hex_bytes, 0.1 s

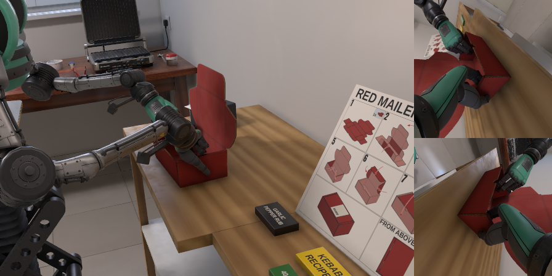R -47 512 1088, 50 85 16, -33 2 94, 3, tips 12 35 124, 22 54 122, 9 54 123, -10 44 55, -22 42 50. L -125 503 1280, 46 87 21, -37 -3 93, 20, tips 15 -30 125, 24 -67 125, 7 -63 126, -10 -40 66, -22 -39 59. Base. Camera 543, -3 36 93, 100 8 0

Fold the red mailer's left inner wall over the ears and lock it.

800800800800800800FFF800800800800800800800800800800800800800800800800800800800800800F9680D7647BB7F384E7E67FB8477D68008007EC8058007F3800800800
